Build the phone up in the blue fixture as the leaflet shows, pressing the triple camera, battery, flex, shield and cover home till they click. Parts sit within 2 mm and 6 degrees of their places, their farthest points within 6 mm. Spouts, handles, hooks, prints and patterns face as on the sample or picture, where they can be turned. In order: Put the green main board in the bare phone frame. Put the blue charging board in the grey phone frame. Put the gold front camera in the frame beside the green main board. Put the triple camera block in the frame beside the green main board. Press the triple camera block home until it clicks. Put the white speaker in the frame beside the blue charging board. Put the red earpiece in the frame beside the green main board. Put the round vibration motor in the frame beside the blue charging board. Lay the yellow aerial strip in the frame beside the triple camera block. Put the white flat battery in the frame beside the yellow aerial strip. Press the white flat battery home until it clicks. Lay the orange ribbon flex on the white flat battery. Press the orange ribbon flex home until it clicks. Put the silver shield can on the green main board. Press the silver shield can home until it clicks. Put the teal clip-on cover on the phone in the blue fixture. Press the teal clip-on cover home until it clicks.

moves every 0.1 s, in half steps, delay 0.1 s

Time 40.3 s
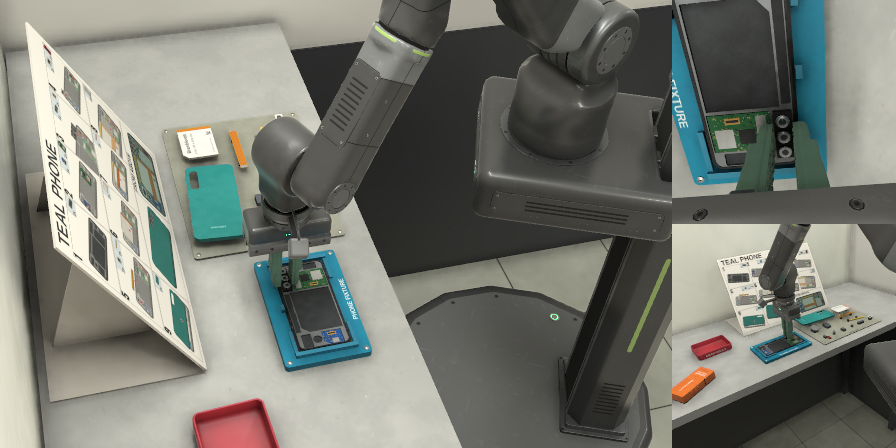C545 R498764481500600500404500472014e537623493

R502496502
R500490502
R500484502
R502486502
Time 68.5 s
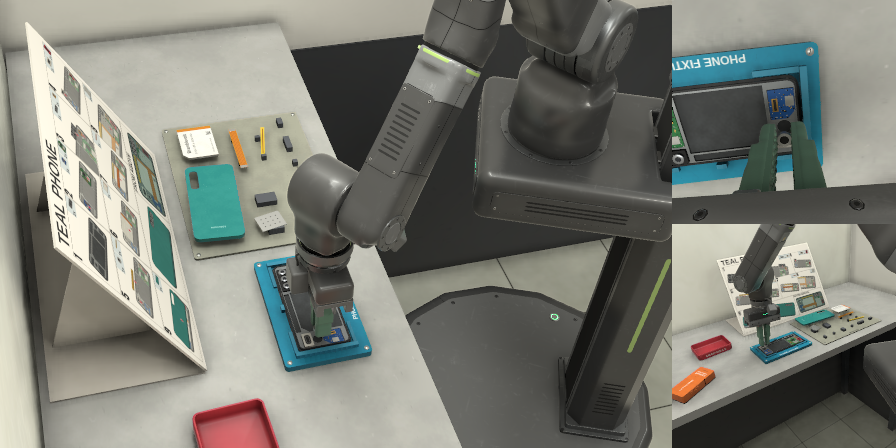C545 R510761456502600495528495404011e549622483

R500512502
hold
hold
hold
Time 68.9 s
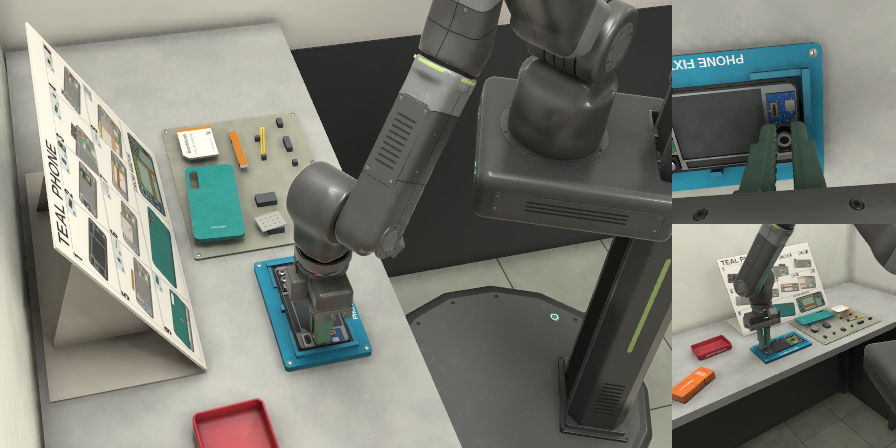C545 R510762456502600495528495404011e549623482

R502502502
R504506502
R504508502
R502506502
hold
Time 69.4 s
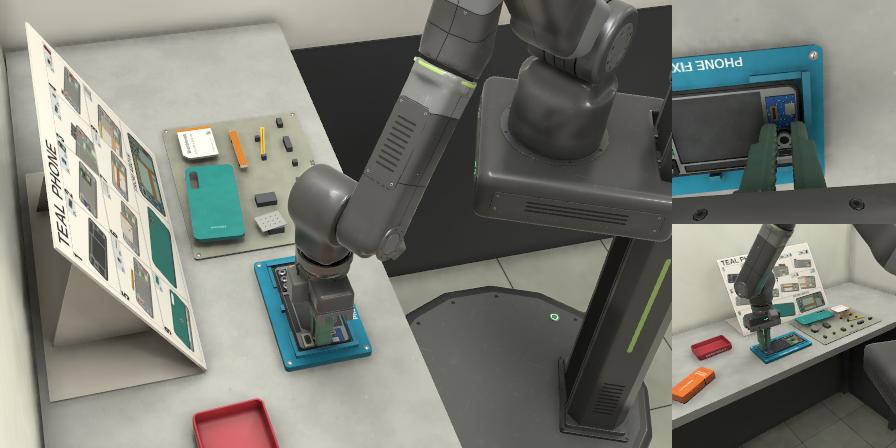C545 R511764456501600495528495404011e548624482

R502500502
R502500502
hold
hold
R500500502500500500505
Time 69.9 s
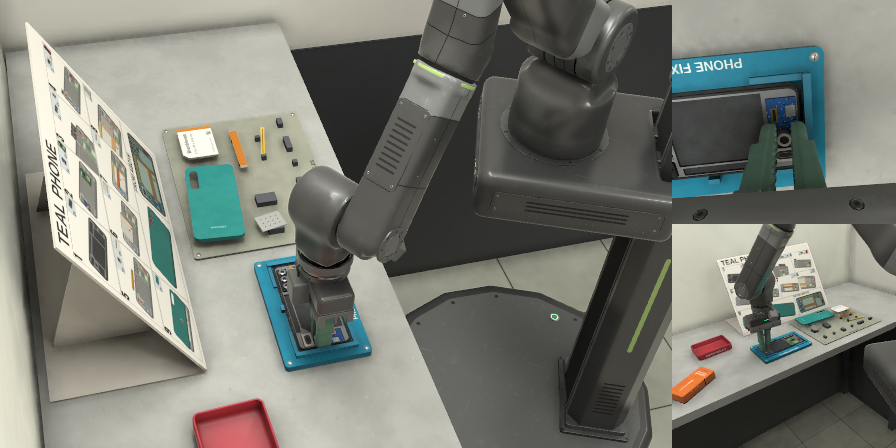C545 R511764456501600495528495404011e548624481

hold
hold
hold
R502500500
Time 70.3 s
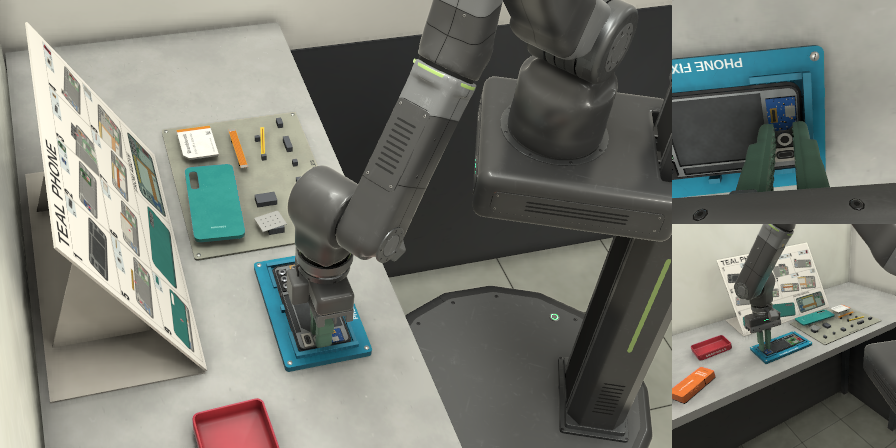C545 R510764457502600495528495404015e548624481

hold
R502496500
R502492500
R502488500
R502488500
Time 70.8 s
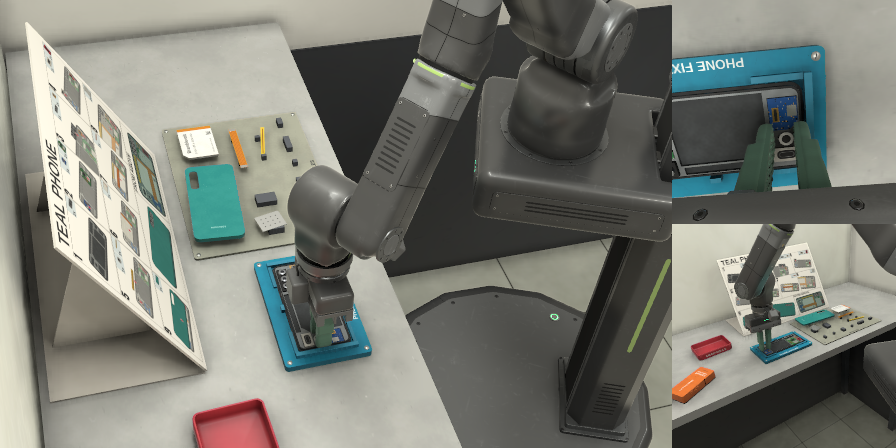C545 R510764456502600495528495404016e548624482

R502492502
hold
hold
hold
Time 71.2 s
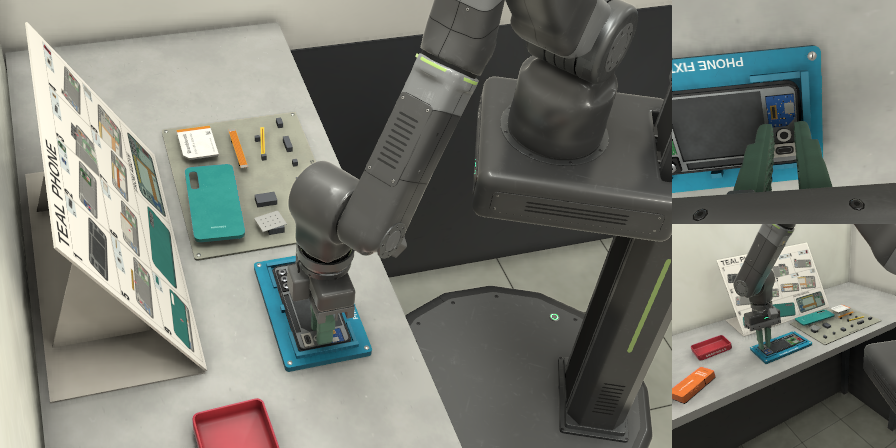C545 R511762456502600495528495404016e549623482

R500490502500500500497
R499482506500496500500
R496476523500486502500
R492478541500476502500
R485484566500470500500
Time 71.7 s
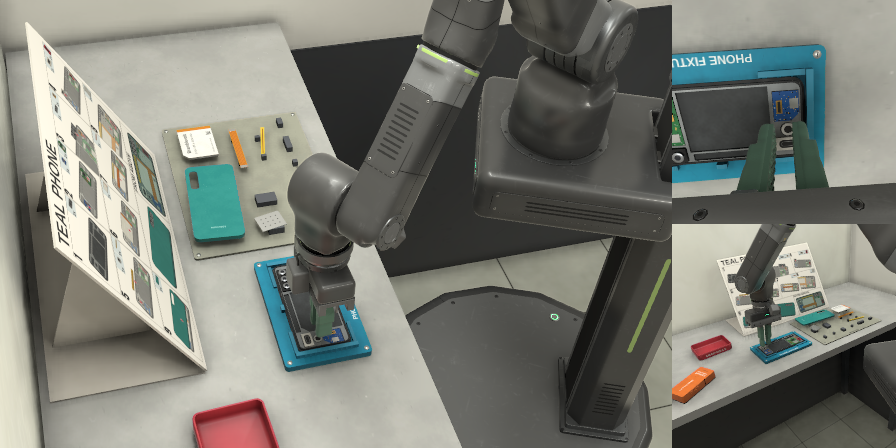C545 R510759458501600495533495406013e550620485

R479494587502466500500
R476498597502464502500
R476500599500464502500
R478500601500464502500
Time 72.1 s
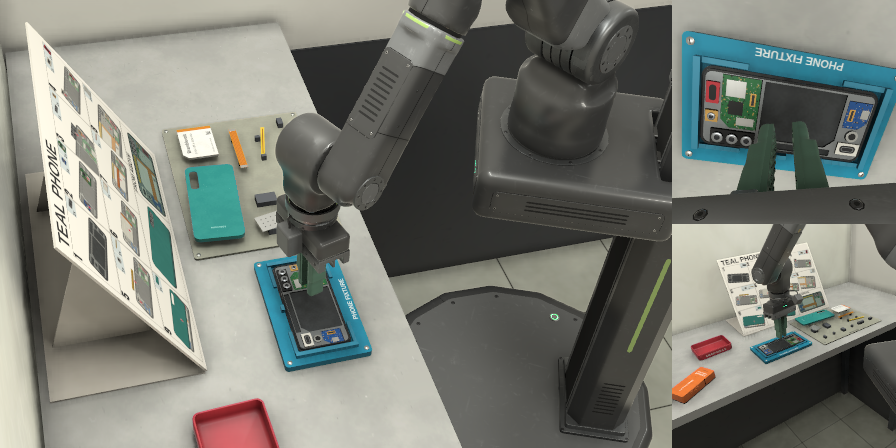C545 R505757478502600496558496419013e543616497

R476498601502464502500
R476498601502464502500
R478500601502466502500
R476500601502466502500
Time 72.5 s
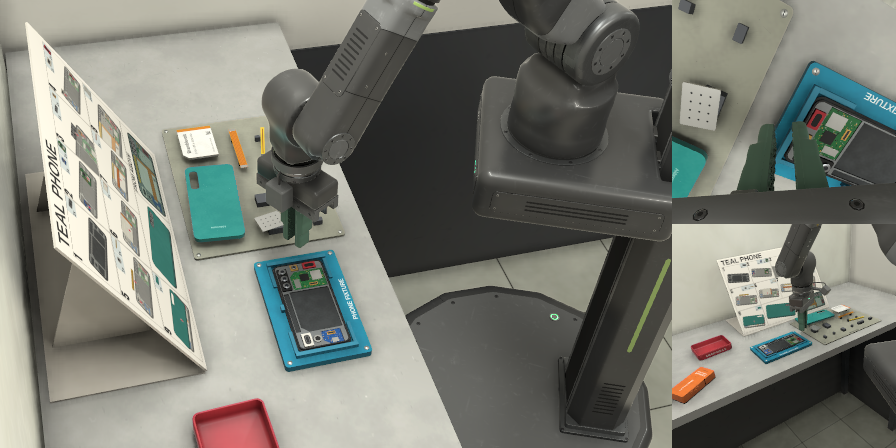C545 R500757498502600497576497435013e538615505

R476498601502464502500
R478498601500464502500
R478498601500464502500
R476498599502464502500
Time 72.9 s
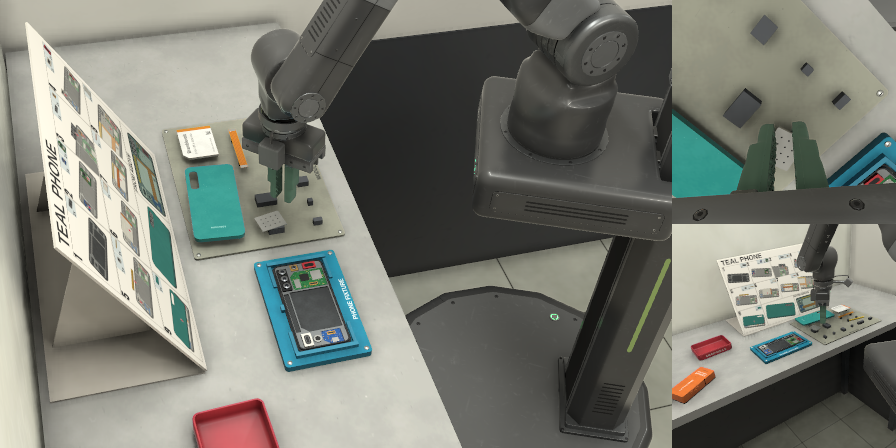C545 R495757520502600498590498457013e532614518

R476500599502464502500
R478500599502466502500
R480500595502466502500
R482500578502466502500
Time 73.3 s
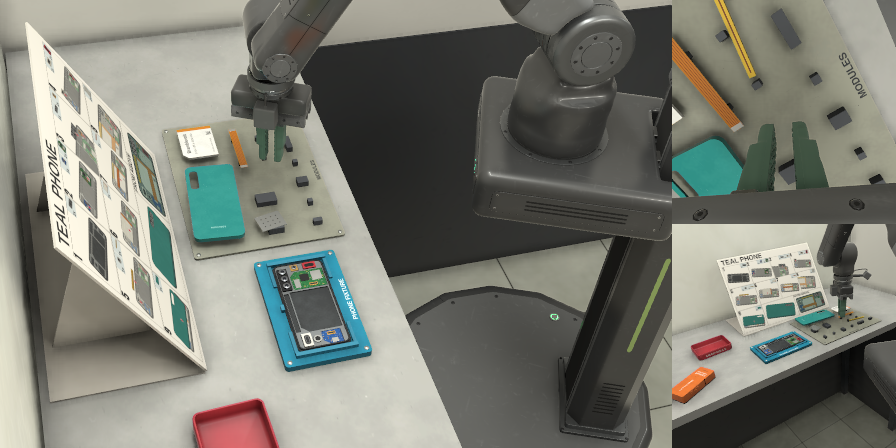C545 R489757544501600499599499486013e527616535

R486504560502468502500
R492512535502478502500
R497518514500490502500
R502516502
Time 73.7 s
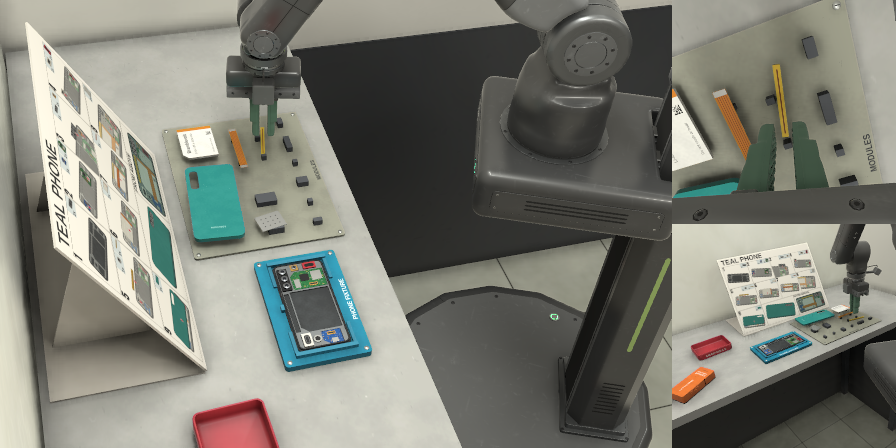C545 R486760555500600500600500506013e524618541

R502510500
hold
hold
hold
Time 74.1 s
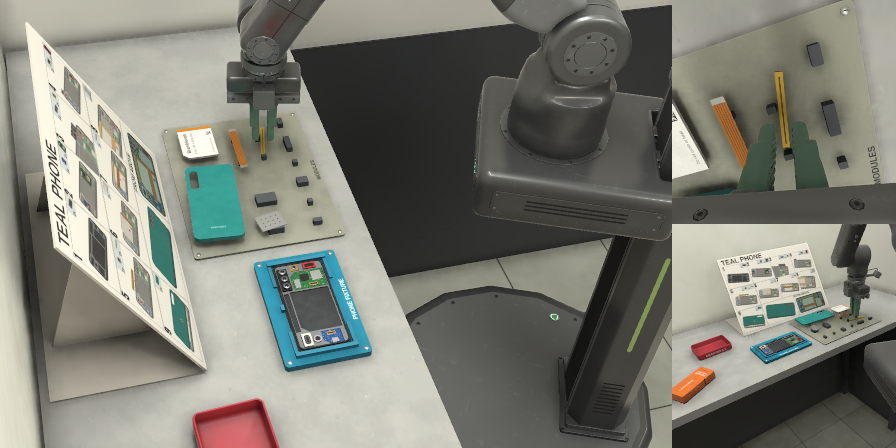C545 R486762555500600500600500506013e523619541

hold
hold
R502498498
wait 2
R502500500
hold
R502500500500498500500
R502504500
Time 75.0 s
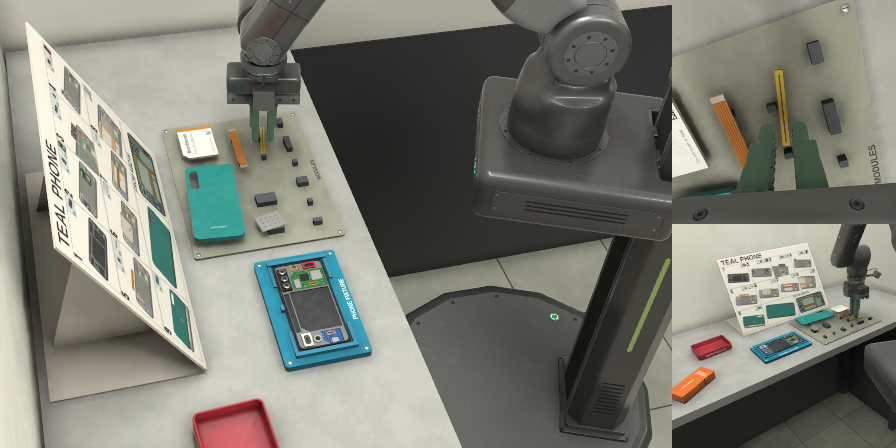C545 R486762555500600500600500507013e523619541

R502510500
R502514500
R502516500
R502514500
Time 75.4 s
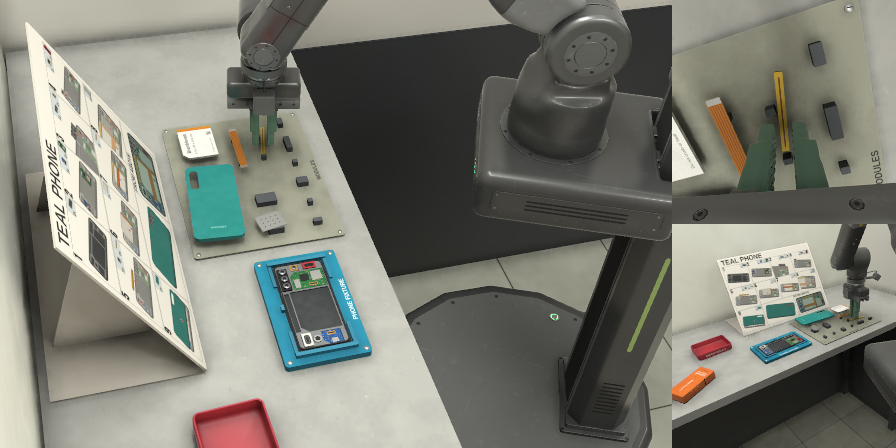C545 R486764555500600500600500507013e521621540

R502510502
R502506502
hold
R502500500
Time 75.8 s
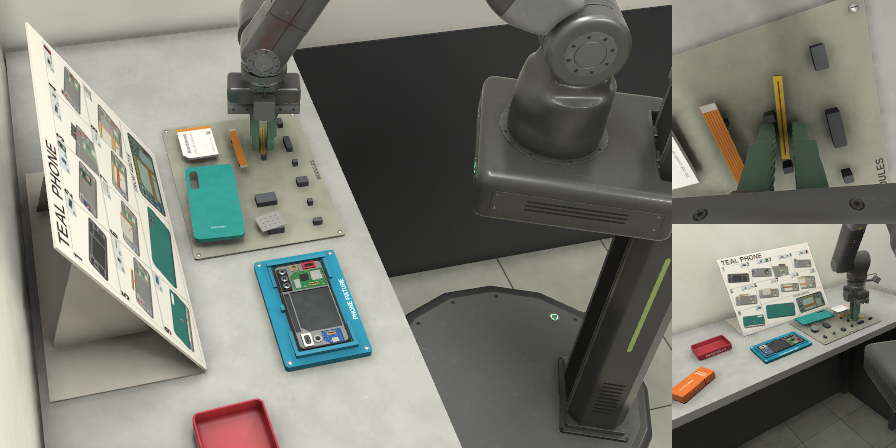C545 R486767555500600500600500507013e519623541

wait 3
R502498500500500500497
hold
hold
R500500500500500500497
R500500500500500500497
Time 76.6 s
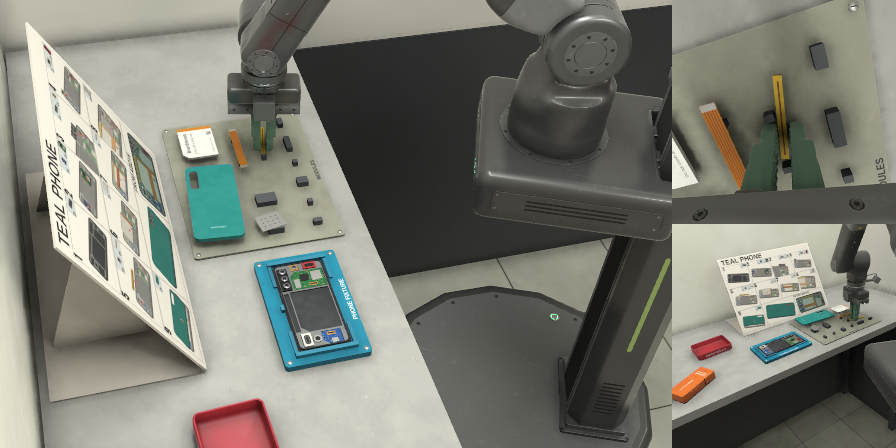C545 R486767555500600500600500507008e519623540

R502498500
hold
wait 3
R502488500
R502476500
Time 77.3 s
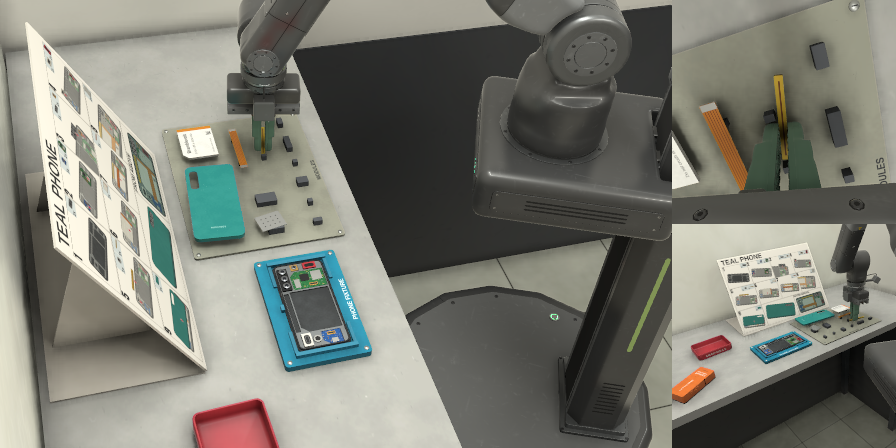C545 R486766555500600500600500507006e520622540

R503464494500498500500
R504456483
R508466461500496500500
R512482438500494500500
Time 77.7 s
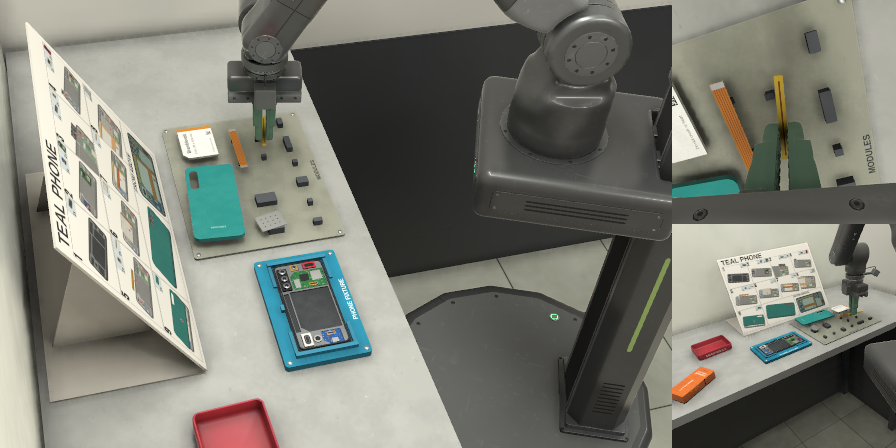C545 R487758551500600500600500509006e526616538

R516494418500494500500
R518496406500494500500
R518498402500494500500
R518500402500494500500
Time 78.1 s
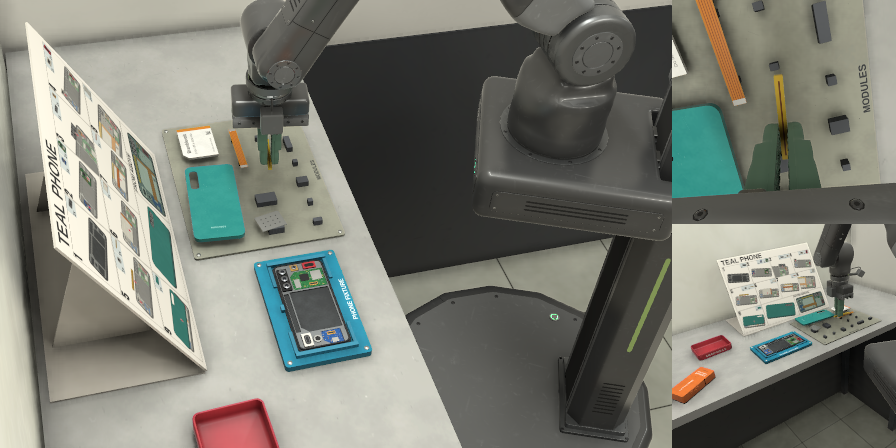C545 R490757531500600501599500514006e530615525

R518500402498494500500
R518498404498494500500
R518498404
R518498404498496500500
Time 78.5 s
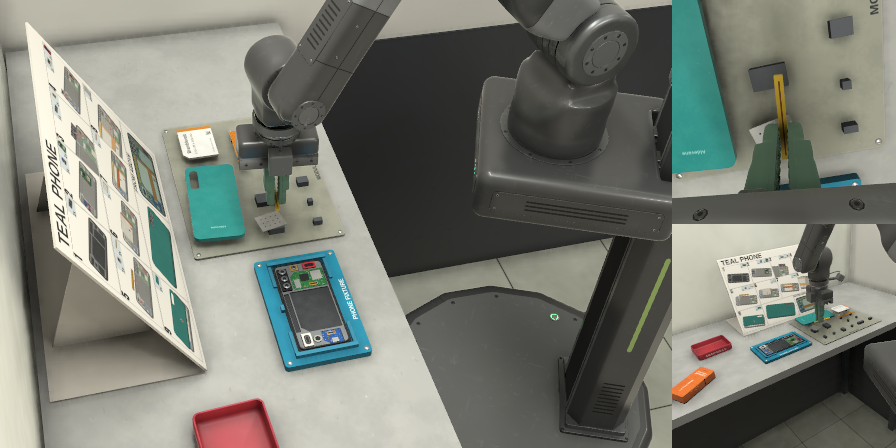C545 R494757509500600501598500518006e534615511

R518498404498494500500
R518498404500494500500
R518500402500494500500
R518500404498494500500
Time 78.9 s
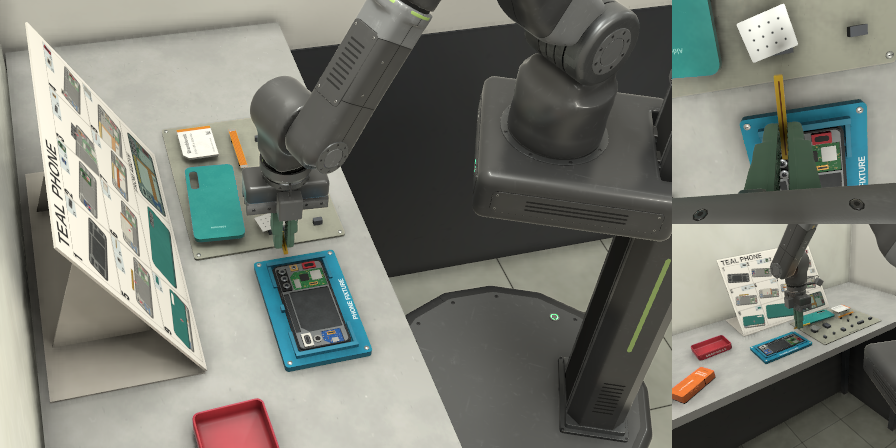C545 R497757487500600501598500522006e540617499

R518498406498494500500
R517498410498494500500
R514502426498494500500
R511508447500494500500
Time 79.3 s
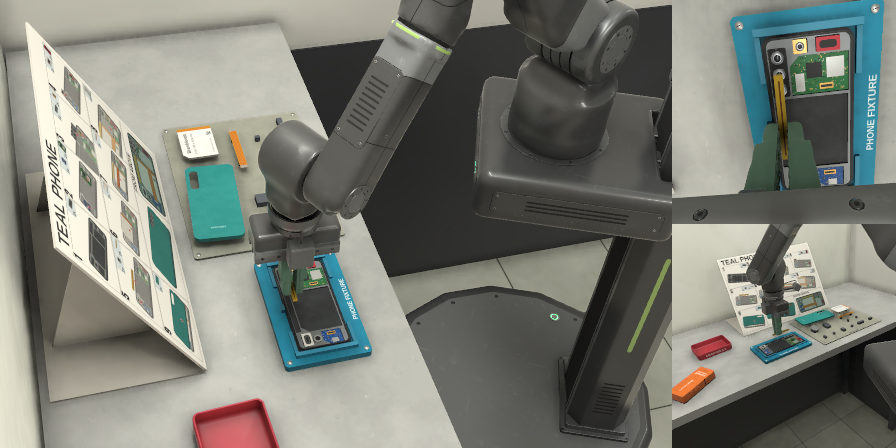C545 R501758467500600500596500527006e545620489

R505518471
R503524490
R502518500
R502510502
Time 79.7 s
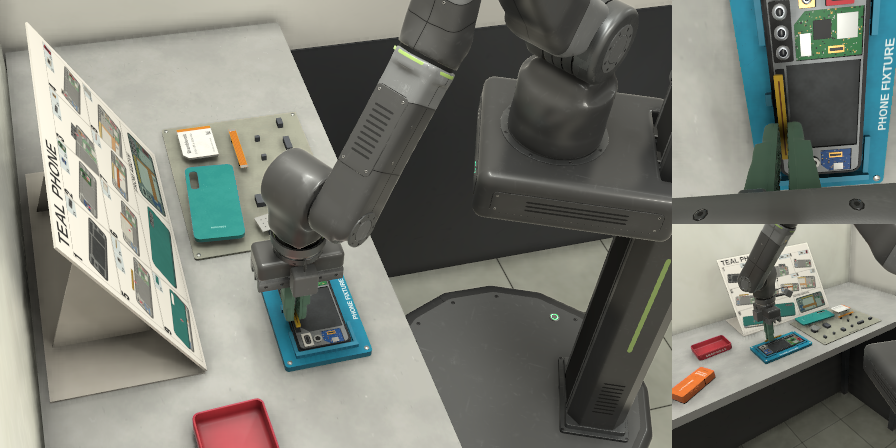C545 R501762463500600500596500528006e544624485

hold
hold
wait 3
R500498504
hold
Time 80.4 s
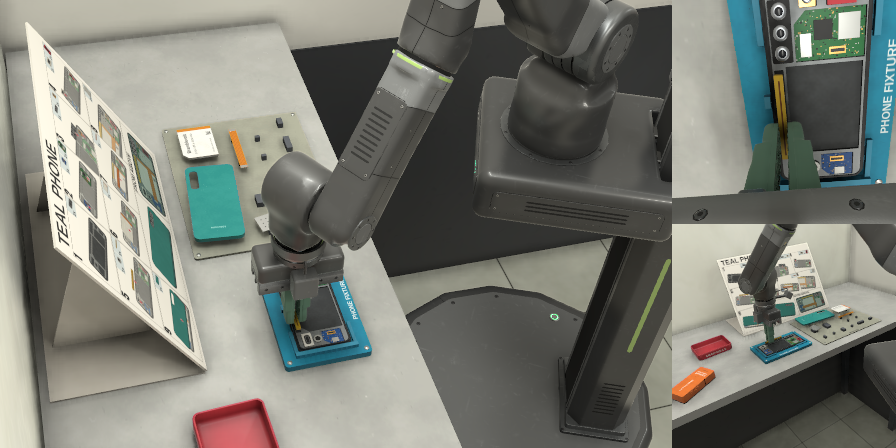C545 R502763463500600500596500528006e544624485

hold
hold
R502502502
R502506502
R502508502498500498500
